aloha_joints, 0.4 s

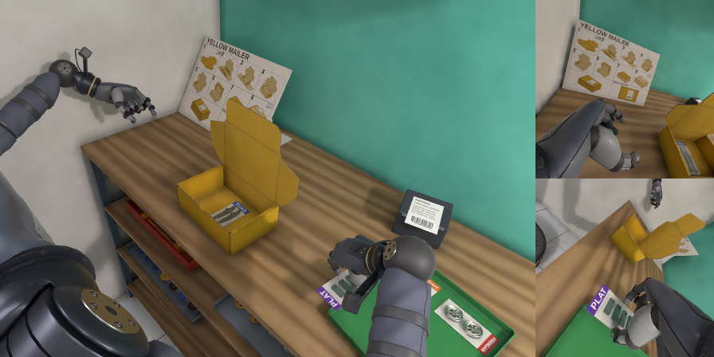R joints 31 50 -22 100 82 -77 -61, 533 -277 896, 26 -5 -96, 17 98 0, 30, tips 15 15 124, 15 76 125, 6 45 62, -10 42 56, -22 42 51. L joints 11 54 16 85 97 -74 20, 529 431 988, 9 -83 -55, -98 -17 10, 38, tips 15 -11 124, 15 -83 126, 6 -44 74, -10 -40 66, -21 -39 60. Torso joints 676. Base. Camera 62 -438 1501, 61 51 -61, 67 -74 6
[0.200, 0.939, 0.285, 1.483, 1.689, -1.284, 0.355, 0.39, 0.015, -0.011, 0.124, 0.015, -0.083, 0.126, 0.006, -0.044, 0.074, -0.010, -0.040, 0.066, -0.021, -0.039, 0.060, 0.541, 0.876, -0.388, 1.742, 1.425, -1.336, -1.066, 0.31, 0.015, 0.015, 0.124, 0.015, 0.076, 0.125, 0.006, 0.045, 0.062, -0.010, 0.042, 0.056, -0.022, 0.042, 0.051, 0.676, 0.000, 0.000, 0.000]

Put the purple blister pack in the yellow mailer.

[0.199, 0.939, 0.285, 1.484, 1.689, -1.284, 0.355, 0.39, 0.015, -0.011, 0.124, 0.015, -0.083, 0.126, 0.006, -0.043, 0.074, -0.011, -0.040, 0.066, -0.021, -0.039, 0.060, 0.629, 0.742, -0.511, 1.904, 1.279, -1.371, -0.805, 0.15, 0.016, 0.031, 0.122, 0.017, 0.062, 0.123, 0.006, 0.045, 0.062, -0.010, 0.042, 0.057, -0.021, 0.042, 0.051, 0.676, 0.000, 0.000, 0.000]
